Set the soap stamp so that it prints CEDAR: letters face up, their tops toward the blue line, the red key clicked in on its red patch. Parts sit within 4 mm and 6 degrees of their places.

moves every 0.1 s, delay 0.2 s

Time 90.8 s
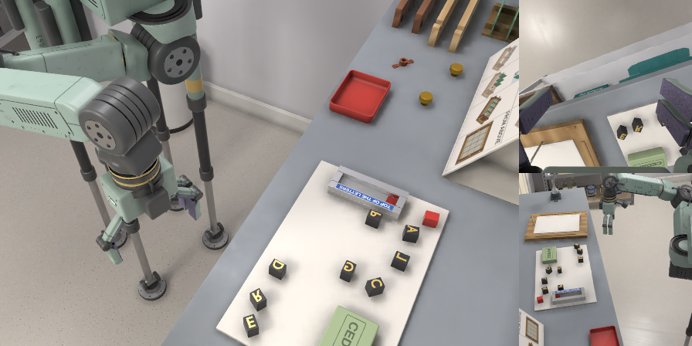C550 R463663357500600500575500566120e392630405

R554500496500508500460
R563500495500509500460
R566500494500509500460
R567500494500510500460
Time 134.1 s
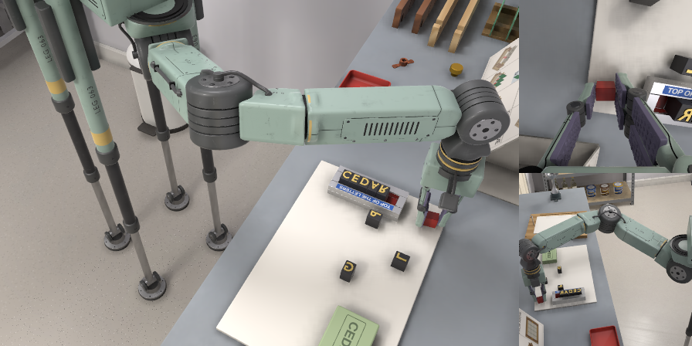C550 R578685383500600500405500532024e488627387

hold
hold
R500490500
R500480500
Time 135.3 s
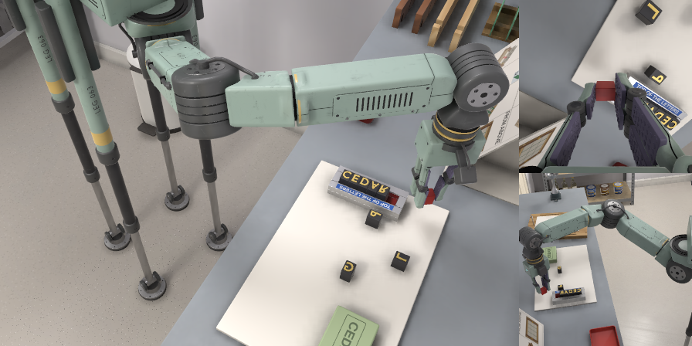C550 R572672387500600499403500474023e482622387

R482504511500452501500
R485505510500459500500
R491505506501474500500
R495504503501487501500
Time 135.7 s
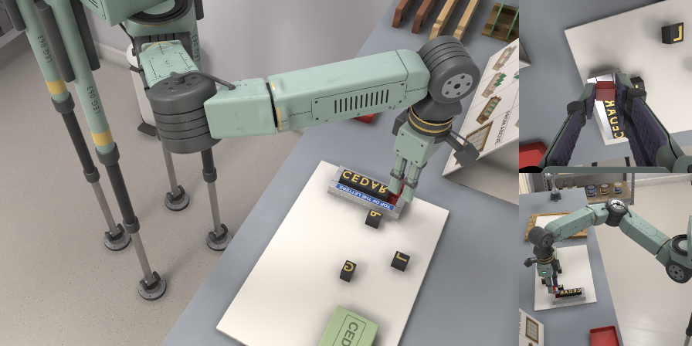C550 R564673392500600499442500418023e475626383

hold
hold
hold
R501501499
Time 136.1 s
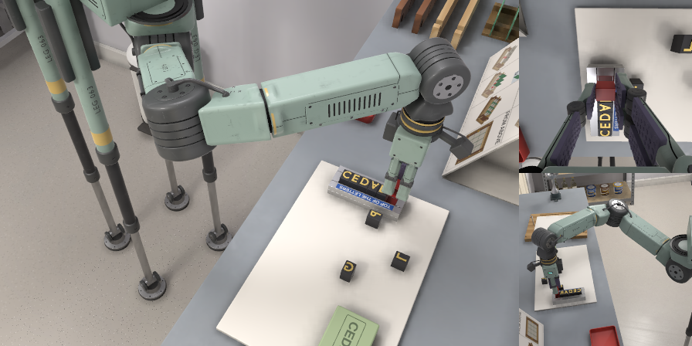C550 R563674392499600500452500412023e474627382

R501503499
R501505499
R500506500
R499506500
R499505500
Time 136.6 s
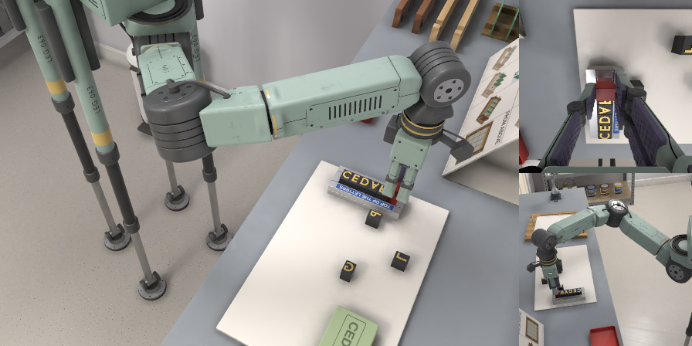C550 R563676392499600500452500412023e475628382

R499505500
R499506501
R499506501
R500506500
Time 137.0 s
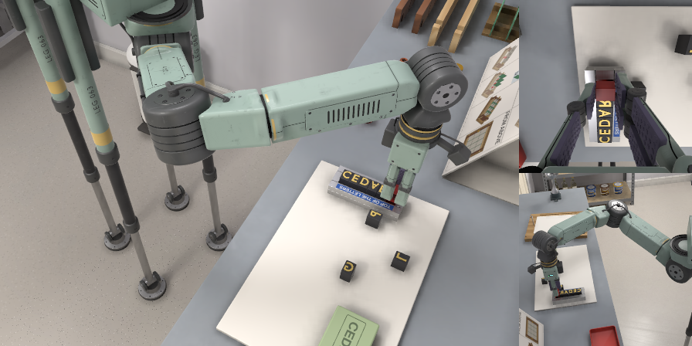C550 R563679392499600500452500412023e474629382

R501506499
R501506500
R501506500
R500505500
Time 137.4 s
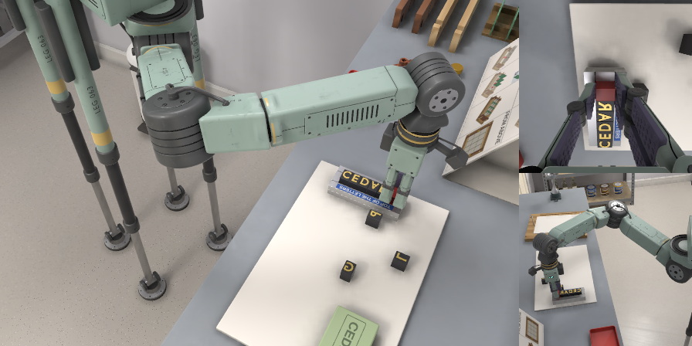C550 R563681392499600500452500412023e474630381

R500505500
R500505500
R500507500
R500509500
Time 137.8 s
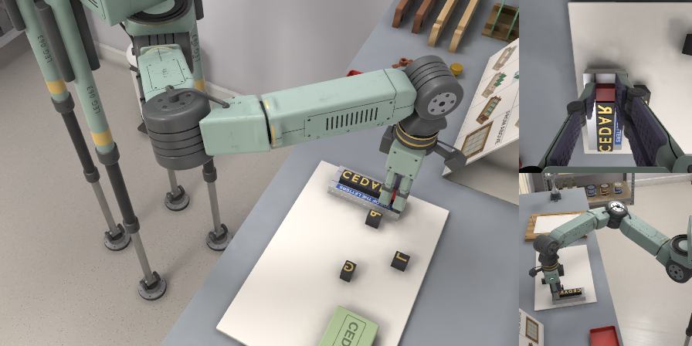C550 R563682393500600500452500412023e474630381

R501510499
R501512499
R501501500500500500500
hold
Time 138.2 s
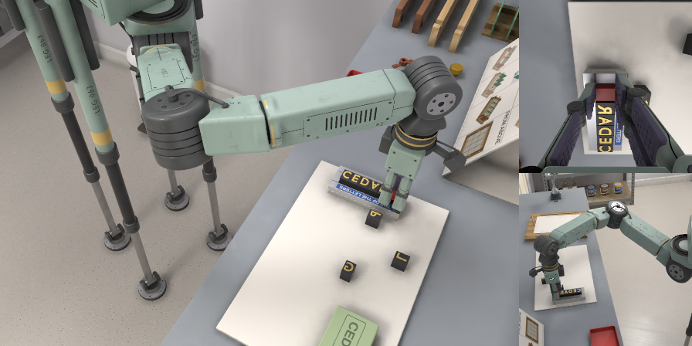C550 R563682393500600500452500412023e474631381

R500501500
hold
hold
hold
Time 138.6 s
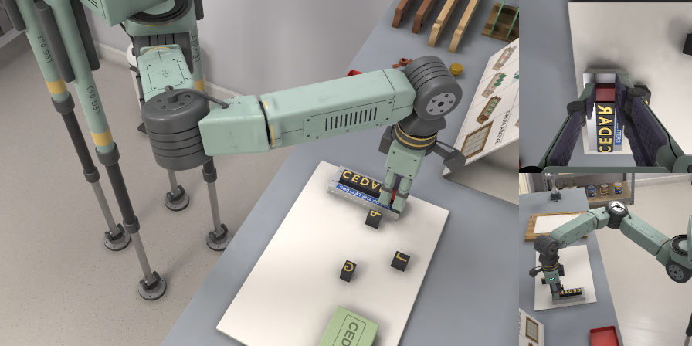C550 R563682393500600500452500412023e474630381

R500500500
hold
hold
hold
hold
R500499500
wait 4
R500499500500500500510
R500499500500500500509
hold
hold
hold
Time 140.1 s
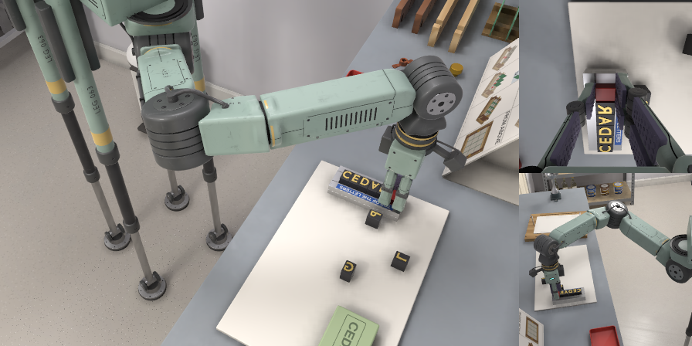C550 R563682393500600500452500412030e474630381

R500500500
R500496500500500500508
R500489500
R499478501500500500540
R496468503500500500540
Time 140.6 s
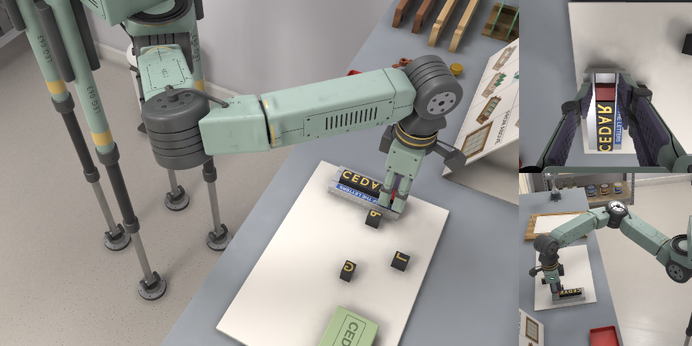C550 R563681393500600500452500412035e474629381

R490460506500500500534
R482456511
R476459516
R473465518
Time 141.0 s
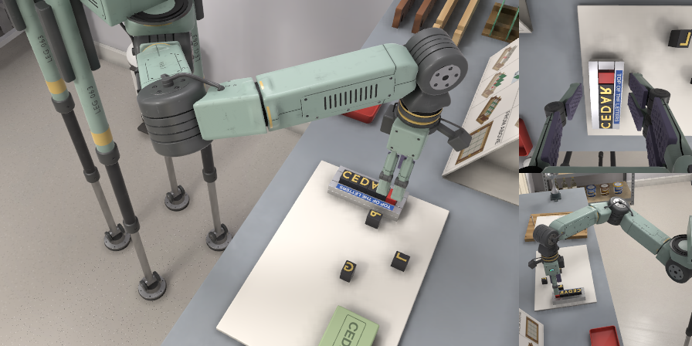C550 R560667394500600500452500412068e471622384

R477475515
R483483511
R490492507
hold
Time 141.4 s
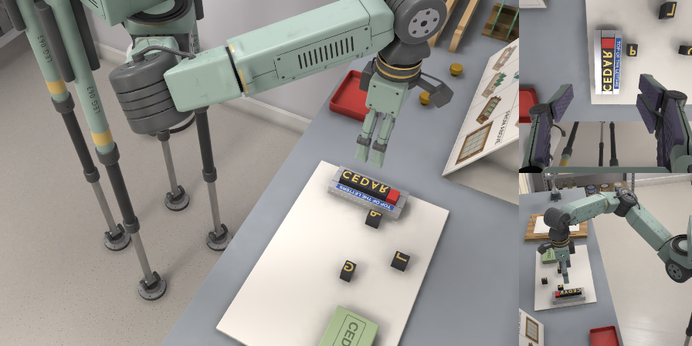C550 R550653401501600500452500412080e463615386

hold
hold
hold
hold
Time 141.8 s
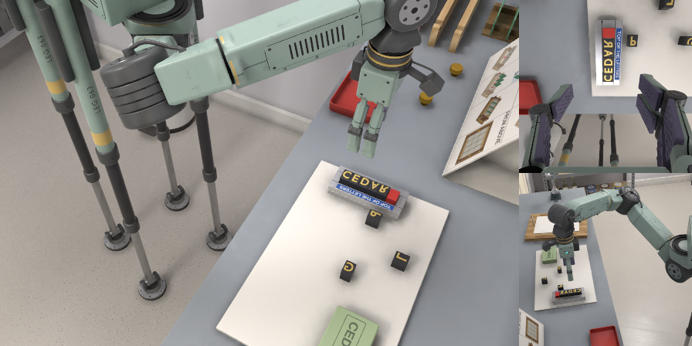C550 R548652402500600500452500412080e463615386

hold
hold
hold
hold
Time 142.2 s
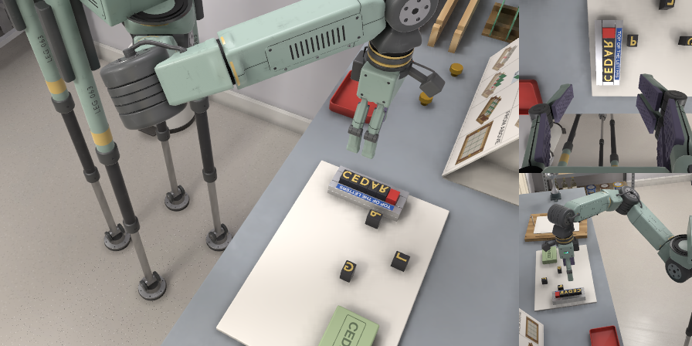C550 R548652402500600500452500412080e463615386

hold
hold
hold
hold
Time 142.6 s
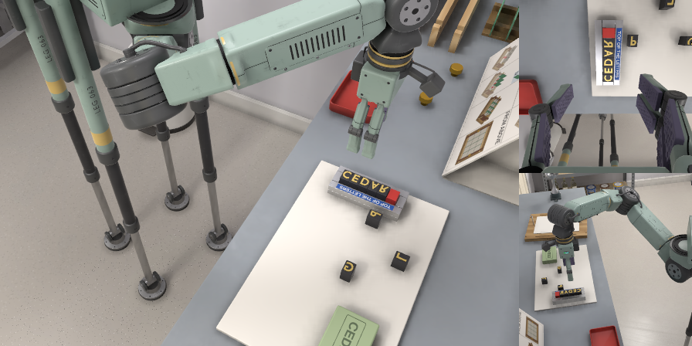C550 R548652402500600500452500412080e463615386

done
